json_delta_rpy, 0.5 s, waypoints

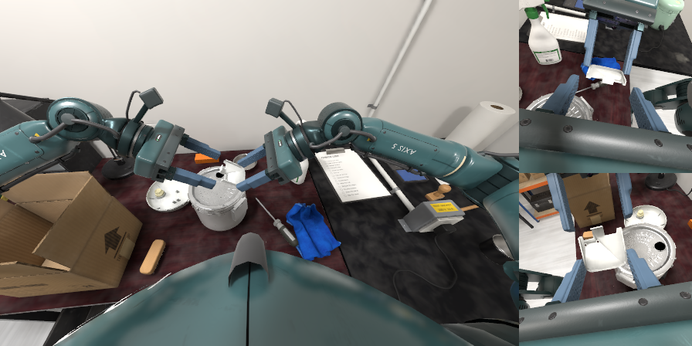R 367 20 297, 0 82 -57, 100 1 0, 59. L 366 86 319, 1 -84 -55, -100 0 -1, 74. Base. Head -2 47. Camera 109 -3 578, 68 -3 -74, -4 -100 0

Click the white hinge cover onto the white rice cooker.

{"right": {"position": {"x": -0.1, "y": 0.1, "z": 0.0}, "grip": 0.50}, "left": {"position": {"x": -0.1, "y": -30.5, "z": -18.5}, "rotation": {"roll": -0.2, "pitch": -0.1, "yaw": 0.1}}, "base": {"forward": -0.1, "left": 0.0, "turn_left": 0.0}}
